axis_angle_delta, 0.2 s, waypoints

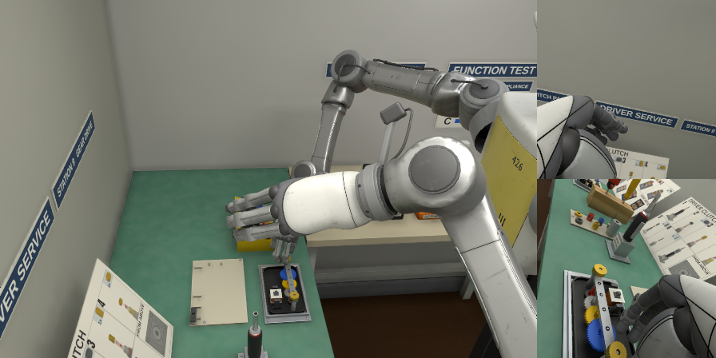R 534 -173 882, 3 2 -100, 49 87 3, 31, tips 15 27 134, 26 74 136, 7 74 135, -11 44 71. L 587 265 1394, 34 -66 -67, -90 -43 -3, 104, tips 9 10 133, 25 -112 135, 7 -113 135, -11 -113 131. Camera 600 762 1776, 0 -83 -56, -100 -2 4

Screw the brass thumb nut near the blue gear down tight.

right position: 0.1 -0.1 0.1; rotation: 0.01 0.01 1.00 30.5; gripper: 3.1; thumb: 0.0 0.0 0.0; middle: 0.0 -0.1 0.0; ring: 0.0 0.0 -0.1
left position: 0.0 0.0 0.0; rotation: 0.26 -0.86 -0.45 0.1
